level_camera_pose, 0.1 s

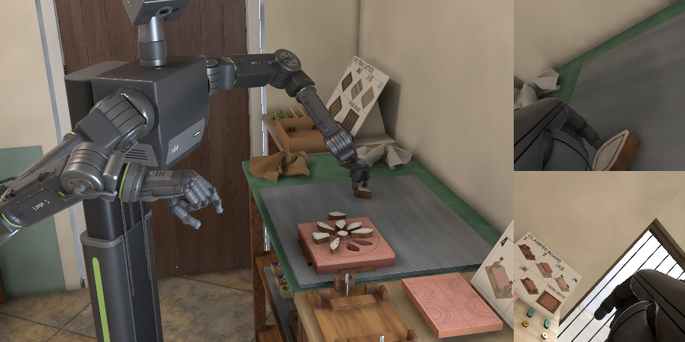R -97 442 908, 57 82 0, 82 -57 -1, 19, tips 12 17 104, 13 62 105, 5 36 62, -8 34 55, -18 33 50. L 296 773 1739, 0 100 0, -70 0 -71, 12, tips 12 -22 104, 13 -57 105, 5 -36 62, -8 -34 55, -18 -33 50. Base. Camera 811, -1 38 93, 100 3 0
R476611477557582500582443499019t500500500i500500500m500500500r500500500l500500500 L574693685500600500430500429012t500500500i500500500m500500500r500500500l500500500 B500500500

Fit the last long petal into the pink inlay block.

L574693685500600500430500429000t501489497i502511497m500500497r500500497l500500498
